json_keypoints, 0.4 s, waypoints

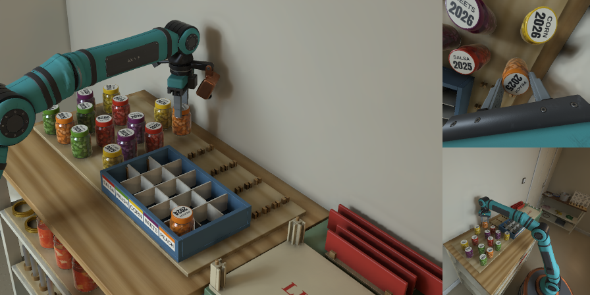R 845 369 116, 0 0 -100, 59 81 0, 49. Camera 371 -1114 946, 32 79 -53, 93 -36 3
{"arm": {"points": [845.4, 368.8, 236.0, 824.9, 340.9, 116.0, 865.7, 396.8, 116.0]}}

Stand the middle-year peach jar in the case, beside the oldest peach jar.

{"arm": {"points": [830.8, 294.2, 311.9, 813.9, 269.7, 192.0, 847.3, 318.6, 191.9]}}
